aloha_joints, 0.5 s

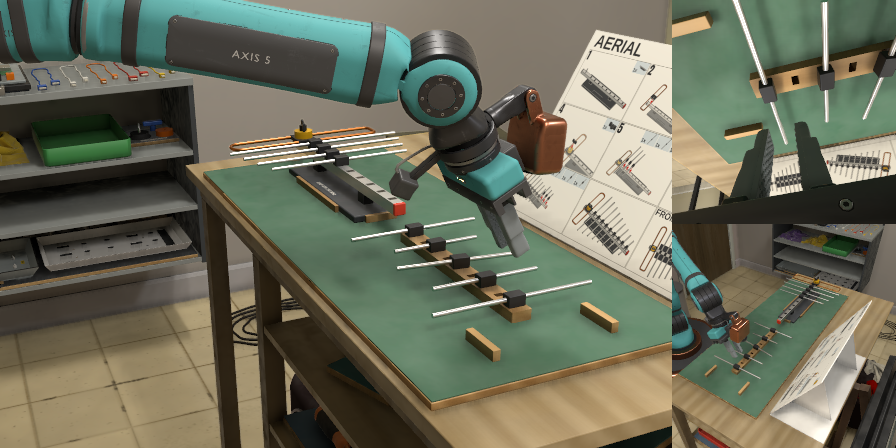R joints 25 5 97 13 54 -28, 746 -273 105, 44 -1 -90, 3 100 1, 21. Base. Camera 145 -1099 502, 39 85 -35, 91 -42 -3
[0.433, 0.088, 1.693, 0.221, 0.944, -0.490, 0.19, 0.000, 0.000, 0.000]

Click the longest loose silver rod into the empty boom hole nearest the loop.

[0.448, 0.104, 1.730, 0.228, 0.895, -0.519, 0.19, 0.000, 0.000, 0.000]
